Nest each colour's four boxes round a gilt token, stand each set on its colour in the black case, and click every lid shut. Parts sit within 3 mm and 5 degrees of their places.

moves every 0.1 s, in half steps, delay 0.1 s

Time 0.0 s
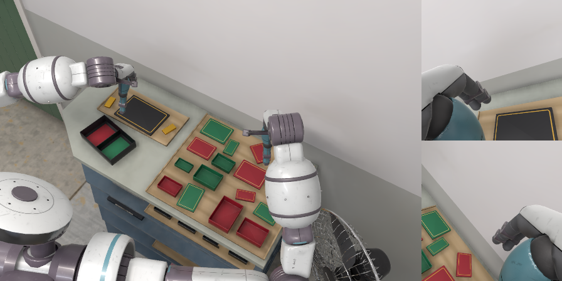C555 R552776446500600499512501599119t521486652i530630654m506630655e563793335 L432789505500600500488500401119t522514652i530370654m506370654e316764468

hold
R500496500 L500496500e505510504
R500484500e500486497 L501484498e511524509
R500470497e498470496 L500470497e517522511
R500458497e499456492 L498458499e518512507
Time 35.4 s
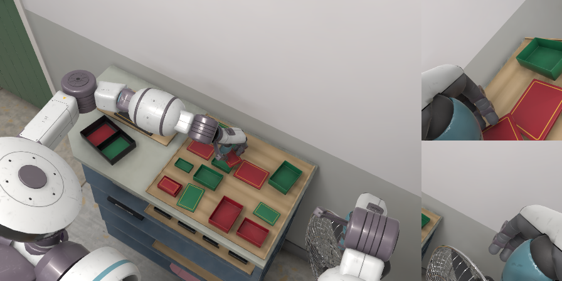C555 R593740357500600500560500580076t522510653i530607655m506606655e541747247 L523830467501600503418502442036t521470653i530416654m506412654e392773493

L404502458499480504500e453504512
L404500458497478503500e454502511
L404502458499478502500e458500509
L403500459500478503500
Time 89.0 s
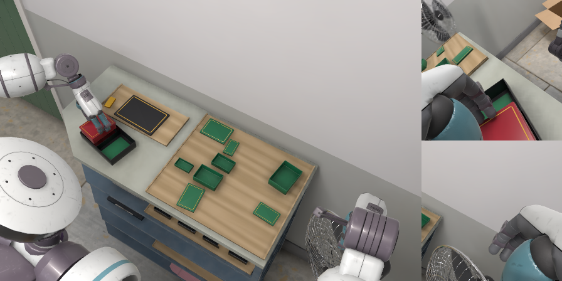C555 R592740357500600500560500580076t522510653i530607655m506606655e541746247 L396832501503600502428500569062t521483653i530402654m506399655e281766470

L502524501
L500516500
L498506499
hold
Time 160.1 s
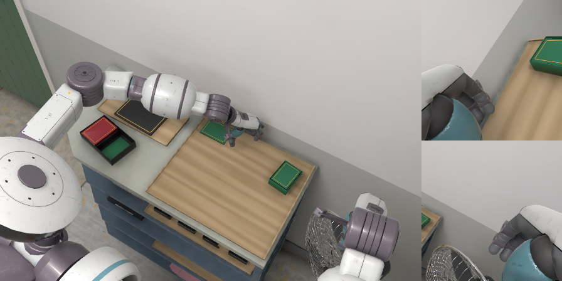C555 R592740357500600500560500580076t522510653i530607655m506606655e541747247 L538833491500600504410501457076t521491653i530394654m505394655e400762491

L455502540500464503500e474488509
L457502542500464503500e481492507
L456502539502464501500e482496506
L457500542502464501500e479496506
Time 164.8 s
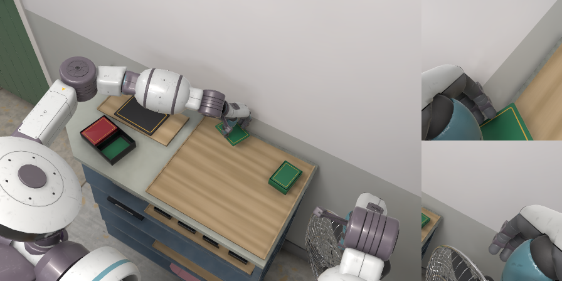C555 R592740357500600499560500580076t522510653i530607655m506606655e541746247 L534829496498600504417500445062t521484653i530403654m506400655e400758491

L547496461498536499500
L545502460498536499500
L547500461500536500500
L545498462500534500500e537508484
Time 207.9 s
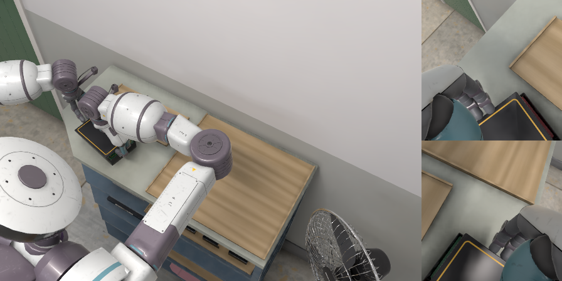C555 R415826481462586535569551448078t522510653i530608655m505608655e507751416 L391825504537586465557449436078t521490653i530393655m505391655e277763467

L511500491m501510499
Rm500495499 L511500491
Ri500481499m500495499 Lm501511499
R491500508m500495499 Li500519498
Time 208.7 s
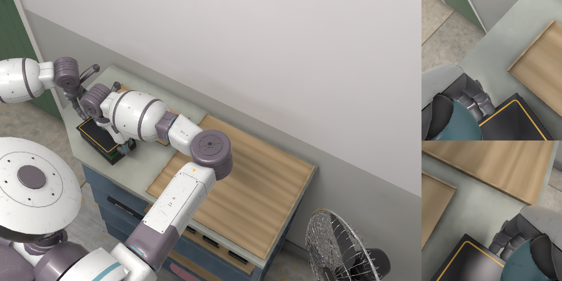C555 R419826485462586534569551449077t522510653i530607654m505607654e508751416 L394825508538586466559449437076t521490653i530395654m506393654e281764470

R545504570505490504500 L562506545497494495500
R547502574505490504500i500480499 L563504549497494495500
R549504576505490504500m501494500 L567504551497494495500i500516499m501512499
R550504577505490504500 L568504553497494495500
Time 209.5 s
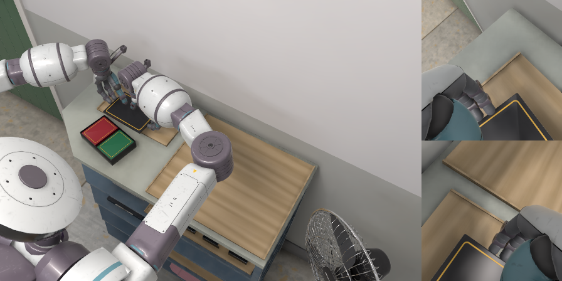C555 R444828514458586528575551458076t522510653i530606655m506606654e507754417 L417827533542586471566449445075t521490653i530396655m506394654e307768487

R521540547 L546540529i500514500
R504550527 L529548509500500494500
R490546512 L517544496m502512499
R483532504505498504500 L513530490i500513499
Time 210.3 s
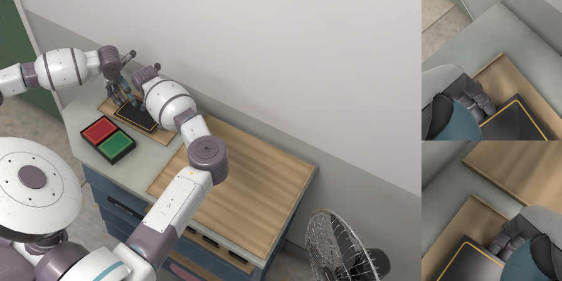C555 R449841520457586528576551460075t522510653i530605655m506605654e505762418 L421839539543586472568449447075t521490653i530396655m507394655e312774489

R494504500 L505504497i500511499
R498502496m500499500 L501502498i500509499
R501500496i500486499 L499502502m500509499
R503500497i500490500m500502500 L499500502i500506499m500507499e494494498
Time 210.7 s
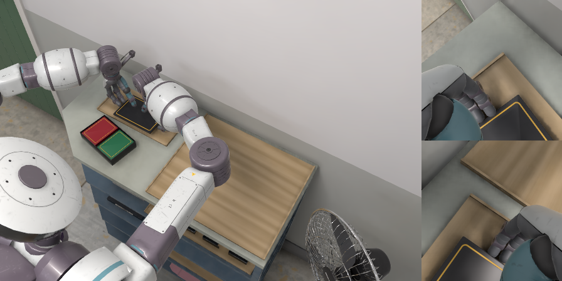C555 R450841519456585528576552461070t522510653i530598654m506603654e507762417 L420840539543586472567448447070t521490653i530400654m506399654e311774488

R503488497i500494500m500503500 L499488502i500503500m500504500e496490499
R503468497i500497500 L497468503i500501500m500502500e496488499
R504458495i500500501 L495458503i500499500m499500500e491486498
R504456495i500503501 L495454503i500497500m499499500
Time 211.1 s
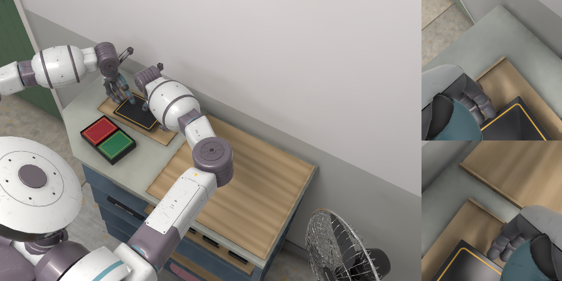C555 R451835518456585529576553461070t522510653i530594654m506606654e509759415 L419834540544585471566447447068t521490653i530402654m506401654e310771488

R504470495i500508501 L494470500i500494500m500495500
Ri500509500 L499486502i500494501m500494501
Ri500507499 Li500495500
Ri500504499 Lm500497500
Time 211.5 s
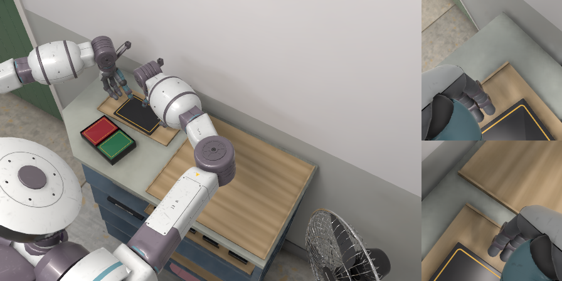C555 R452832518455585528576553461075t522510653i530604655m506606654e510757415 L418830540544585471566447447075t521490653i530395655m506395655e310770488

Ri500502500 Li500499500
R505500497 L497498497502504501500
R512500492 L495496493502512501500
R516500490 L493494486502520504500
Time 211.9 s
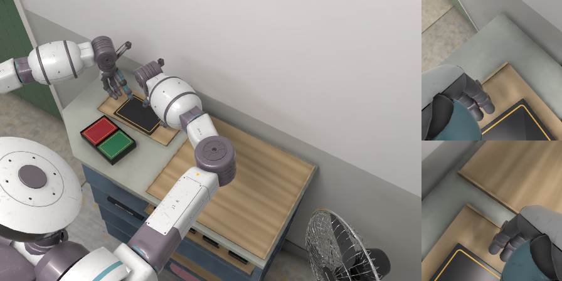C555 R453832517455585528576553461076t522510653i530606655m506606654e511757414 L418830540543585469564448444076t521490653i530394655m506394654e309770488

R515500492e512494492 L493492481503526505500
R512500495e508492494 L490492478506530505500
L485492477506534505500
L485490477506534505500
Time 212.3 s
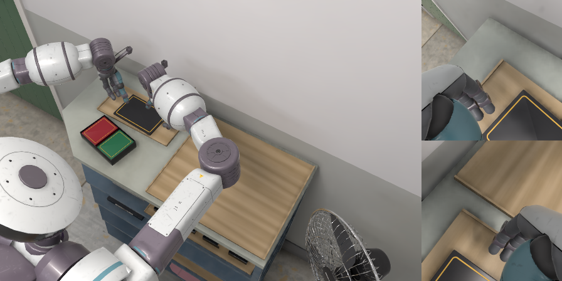C555 R456831516455585529576553462076t522510653i530606655m506606654e513756413 L415828535531588465552453428076t521490653i530394655m506394654e306768486

L487494476506534505500
L488492477506534505500
L490492475507534504500
L490490475507534504500
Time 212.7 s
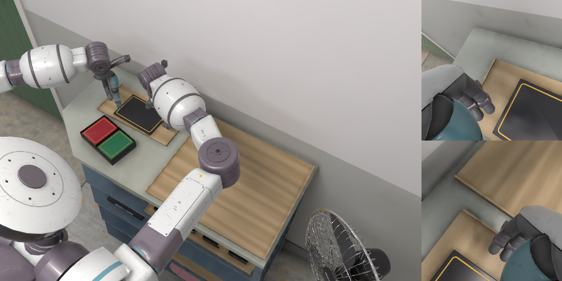C555 R456832516455585528576553461076t522510653i530606655m506606654e513756413 L412827530519591463533459415076t521490653i530394655m506394654e302768484

L488492474507532504500
L487494476509532502500
L488496480509534502500e473492485
L490500481507534501500e478492486
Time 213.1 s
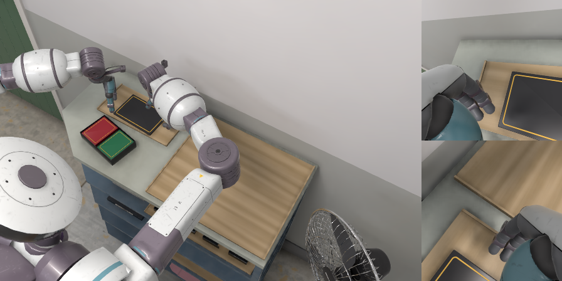C555 R455832516455585528576553461076t522510653i530606655m506606654e513756413 L409825524507594466510466407076t521490653i530394655m506394654e297766481

L491502482507534501500e478494486
L491506482507534501500
L491504482508532499500
L491504482507532498500
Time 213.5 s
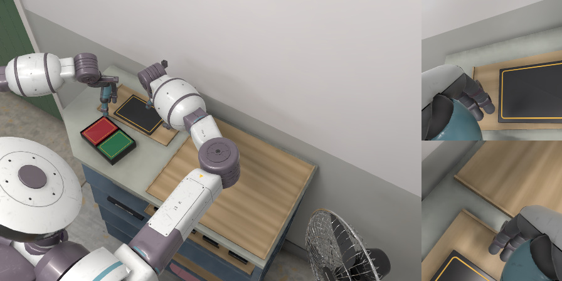C555 R456832516455585528576553461076t522510653i530606655m506606654e513756413 L406826521498596472486472405076t521490653i530394655m506394654e292766478

L490504481507534498500
L491504482507534498500
L491506482508532497500
R500500500 L490506484508532497500
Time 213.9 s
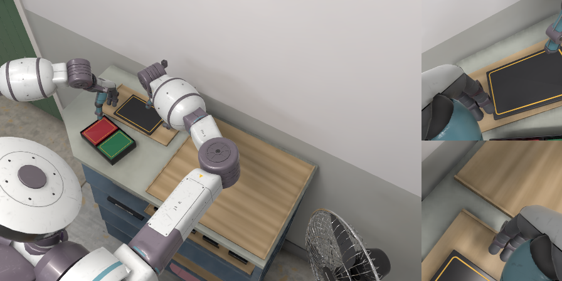C555 R456832516455585528576553461076t522510653i530606655m506606654e513756413 L404827517493598479462478410076t521490653i530394655m506394654e285766474

L490504481508534497500
L490504481507534495500
L489506482507532495500
L489506482507532495500
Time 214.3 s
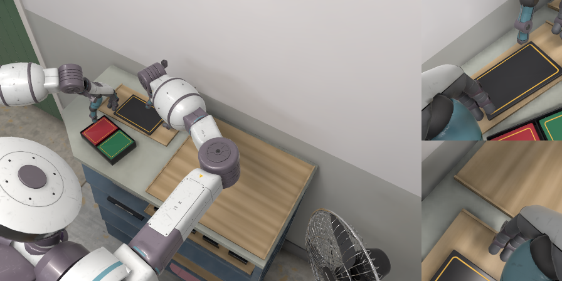C555 R455832516455585528576553461076t522510653i530606655m506606654e513756413 L402828513491599487440485422076t521490653i530394655m506394654e279765468

L489506482505532494500
L489506482505534494500
L489506482505534494500
L489504482504532493500
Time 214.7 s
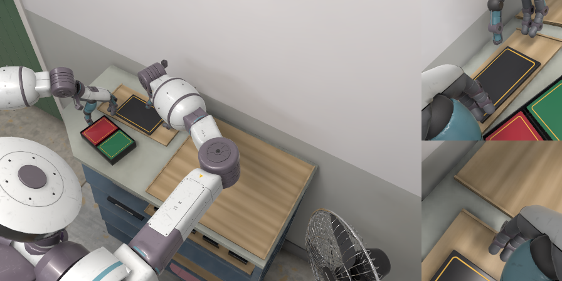C555 R455832516455585528576553461076t522510653i530606655m506606654e513756413 L400830510493600495421491439076t521490653i530394655m506394654e273764463

L489504482504532493500
L490506484504532493500
L490506484504532493500
L490504487501526493500
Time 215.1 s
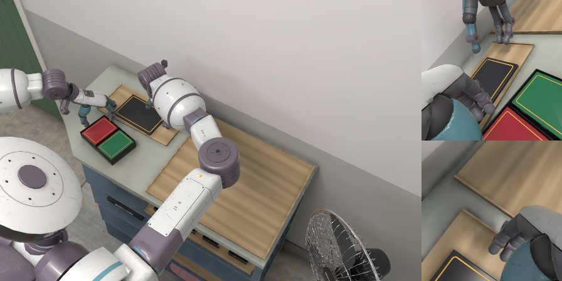C555 R455832516455585528576553461076t522510653i530606655m506606654e513756413 L398831506497600499408497461076t521490653i530394655m506393654e268762458

L492504491500518494500
L495504496500510497500
L498502499501504498500
L500500500
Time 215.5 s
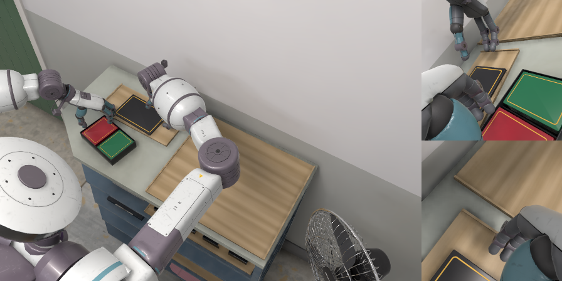C555 R455832516455585528576553461076t522510653i530606655m506606654e513756413 L397831505500600500405500469076t521490653i530394655m506394654e267762456

hold
hold
Lt508496501i500494500m500499500
Lt540476499i502477496m500487501
Lt564446483i504457487m500460499
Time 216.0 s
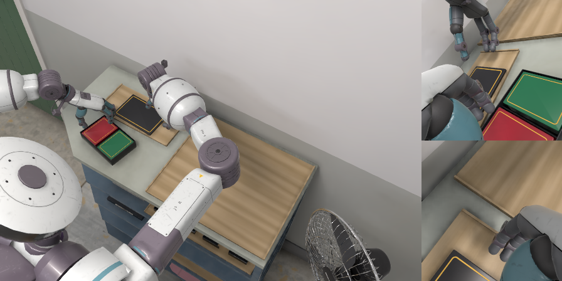C555 R455832516455585528576553461076t522510653i530606655m506606654e513756413 L396831505500600500405500469076t537484655i531384654m506389655e267762456

Lt558421460i506447475m500435484
Lt518414445i505460476m501438472
Lt484433454i503476480m501468481
Lt482467477i501492492m500487489
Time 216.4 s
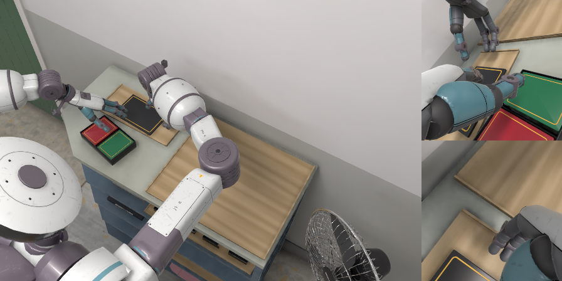C555 R455832516455585528576553461076t522510653i530606655m506606654e513756413 L397831505500600500405500469042t588385599i537329626m506317633e267762456

Lt490491495i498503503m500497497
Lt497510509i491533525m499529518
Lt490528516i488573534m499588521
Lt477544513i491589523m501619478
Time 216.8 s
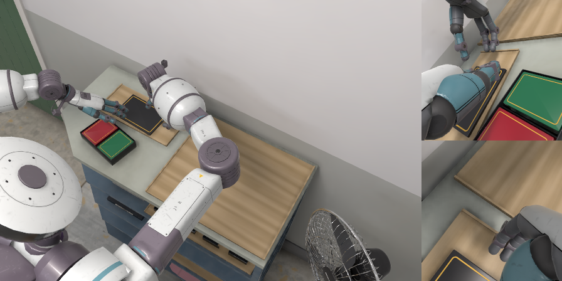C555 R455832516455585528576553461076t522510653i530606655m506606654e513756413 L397831505500600500405500469007t573387605i527362650m505356653e267762456

Lt463552499i499576504m503589443
Lt468541494i502543495m502537447
Lt480524493i501517496
Lt490507493m501501493
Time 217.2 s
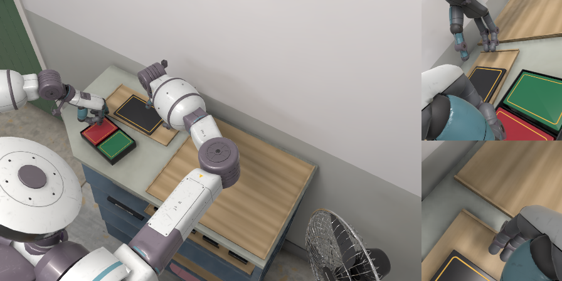C555 R455832516455585528576553461076t522510653i530606655m506606654e513756413 L396831505500600500405500469000t535442605i525436655m508445595e267762456

Lt496502497
L501508498t498502498i500503499m500500499
L501520496t498502498
L500526494499500502500
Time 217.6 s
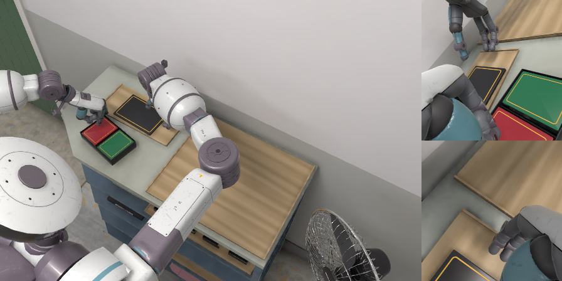C555 R455832516455585528576553461076t522510653i530606655m506606654e513756413 L397833504500600500405500469000t531445600i526440654m508446593e267762456

L502528494i500501500
L503524497
L501518498
L500512500
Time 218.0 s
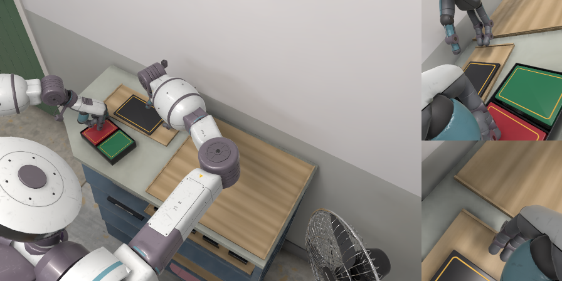C555 R455832516455585528576553461076t522510653i530606655m506606654e513756413 L397838504499600500405499469000t530445600i526440654m508446593e268763457

L500512500
hold
L499510502
hold
hold
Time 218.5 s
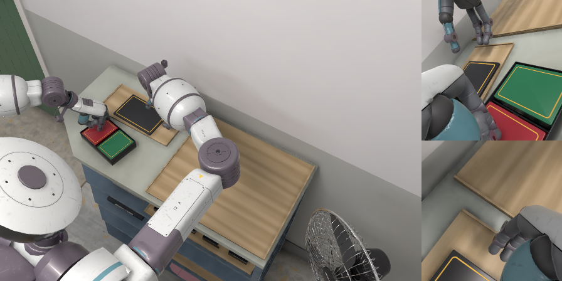C555 R456832516455585528576553461076t522510653i530606655m506606654e513756413 L397839504500600500405500469000t530446600i526441653m508446593e268763457

Li500499500
L496508502
L496508505
Li499498501
hold
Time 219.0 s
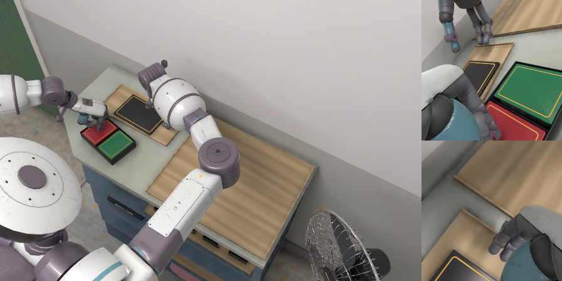C555 R455831516455585528576553461076t522510653i530606655m506606654e513756413 L397839504500600500405500469000t530446600i526441653m508446593e268763457

hold
L497508503
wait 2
L496508505
L498508506
Li499497501
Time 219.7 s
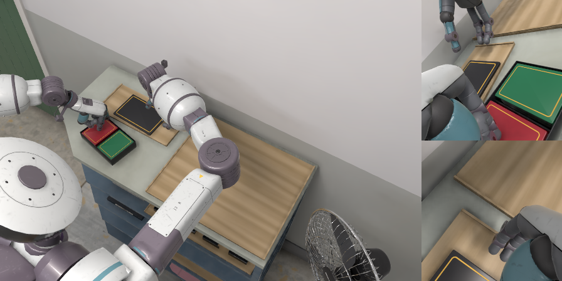C555 R455831516455585529576553461076t522510653i530606655m506606654e513756413 L397839505500600500405500469000t530446600i526441653m508446593e268763457

L497508503
hold
hold
hold
L497510503
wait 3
L497510503
hold
hold
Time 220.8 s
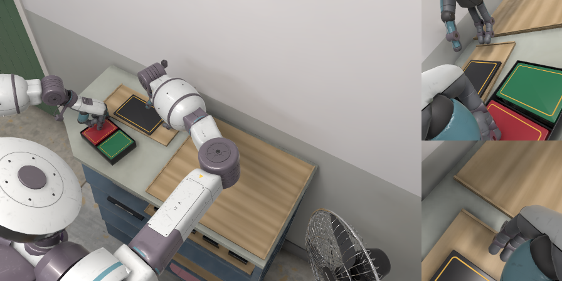C555 R455831516455585529576553461076t522510653i530606655m506606654e513756413 L396839505500600500405500469000t530446600i526441654m508446593e268763457

Li499497501
hold
L499506502
L500490500
L507474495
L524474478i500501500
L541486458i500502499
